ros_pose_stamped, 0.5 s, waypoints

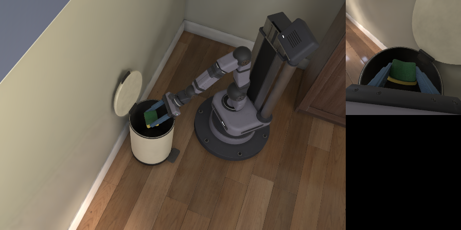R 539 -53 349, 78 -9 -61, -11 -99 0, 75. Camera 912 868 1967, -26 -47 -85, -92 40 6
pose: {position: {x: 0.5393, y: -0.0529, z: 0.3489}, orientation: {x: 0.897, y: -0.049, z: 0.439, w: 0.025}}
gripper: {position: 0.0751}

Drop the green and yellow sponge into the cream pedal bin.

pose: {position: {x: 0.5393, y: -0.0533, z: 0.3490}, orientation: {x: 0.897, y: -0.050, z: 0.439, w: 0.025}}
gripper: {position: 0.1135}
